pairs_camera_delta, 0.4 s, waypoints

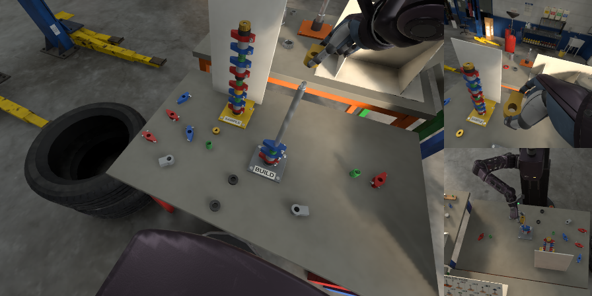R 196 -194 388, -43 23 87, 50 -74 45, 30, tips 12 11 105, 13 68 105, 5 38 53, -9 36 47, -18 35 43. Base. Head 24 59. Camera 1335, 0 -52 -85

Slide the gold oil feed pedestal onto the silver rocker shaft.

position x=-24 y=+41 z=-25 rotation rx=-0.4 ry=-2.2 rz=-3.6 grip=-15 thumb thumb_x=+2 thumb_y=+23 thumb_z=-4 index index_x=+2 index_y=-22 index_z=-4 middle middle_x=+0 middle_y=+0 middle_z=+1 ring ring_x=+0 ring_y=+0 ring_z=+0 little little_x=+1 little_y=-1 little_z=+1 | base forward=+0 left=+0 turn_left=+0.0
